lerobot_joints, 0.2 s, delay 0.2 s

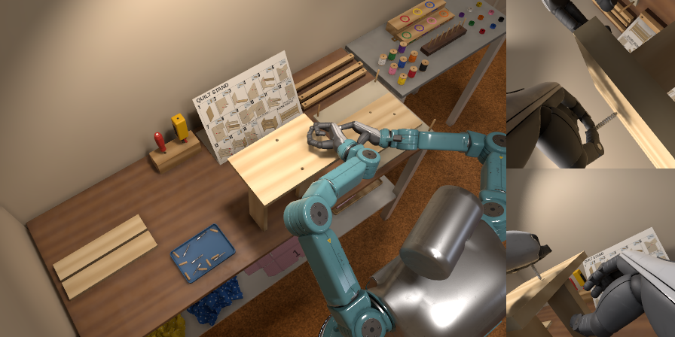R joints 74 61 -72 114 -137 9 -68, 545 -106 1129, 12 97 -22, 99 -9 13, 38, tips 15 20 124, 21 73 125, 4 73 125. L joints 129 1 -110 95 -139 83 -157, 593 1 1222, 74 64 -19, -65 76 5, 0, tips 18 -38 106, 19 -53 108, 7 -45 63. Torso joints 305. Base. Camera 2 585 2397, 43 -28 -86, -57 -82 -2
{"right_j1.pos": 73.7, "right_j2.pos": 60.7, "right_j3.pos": -72.5, "right_j4.pos": 114.2, "right_j5.pos": -136.8, "right_j6.pos": 9.3, "right_j7.pos": -68.4, "right_grip.pos": 40, "right_thumb_x.pos": 15.4, "right_thumb_y.pos": 19.9, "right_thumb_z.pos": 124.2, "right_index_x.pos": 21.3, "right_index_y.pos": 73.4, "right_index_z.pos": 125.0, "right_middle_x.pos": 3.9, "right_middle_y.pos": 72.9, "right_middle_z.pos": 125.2, "left_j1.pos": 129.3, "left_j2.pos": 1.2, "left_j3.pos": -109.8, "left_j4.pos": 95.4, "left_j5.pos": -139.1, "left_j6.pos": 83.1, "left_j7.pos": -157.5, "left_grip.pos": 0, "left_thumb_x.pos": 17.7, "left_thumb_y.pos": -38.4, "left_thumb_z.pos": 106.1, "left_index_x.pos": 19.0, "left_index_y.pos": -52.6, "left_index_z.pos": 107.7, "left_middle_x.pos": 6.6, "left_middle_y.pos": -45.2, "left_middle_z.pos": 63.2, "t1.pos": 305.0, "forward.pos": 0.0, "left.pos": 0.0, "turn_left.pos": 0.0}

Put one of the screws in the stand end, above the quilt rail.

{"right_j1.pos": 73.6, "right_j2.pos": 60.7, "right_j3.pos": -72.4, "right_j4.pos": 114.3, "right_j5.pos": -136.8, "right_j6.pos": 9.3, "right_j7.pos": -68.4, "right_grip.pos": 40, "right_thumb_x.pos": 15.2, "right_thumb_y.pos": 19.9, "right_thumb_z.pos": 124.2, "right_index_x.pos": 20.8, "right_index_y.pos": 72.9, "right_index_z.pos": 125.0, "right_middle_x.pos": 3.9, "right_middle_y.pos": 72.9, "right_middle_z.pos": 125.2, "left_j1.pos": 128.7, "left_j2.pos": 1.3, "left_j3.pos": -110.5, "left_j4.pos": 97.1, "left_j5.pos": -142.4, "left_j6.pos": 84.6, "left_j7.pos": -153.1, "left_grip.pos": 0, "left_thumb_x.pos": 19.7, "left_thumb_y.pos": -48.4, "left_thumb_z.pos": 101.0, "left_index_x.pos": 22.0, "left_index_y.pos": -41.9, "left_index_z.pos": 100.7, "left_middle_x.pos": 6.5, "left_middle_y.pos": -44.9, "left_middle_z.pos": 64.0, "t1.pos": 305.0, "forward.pos": 0.2, "left.pos": 0.1, "turn_left.pos": 0.0}
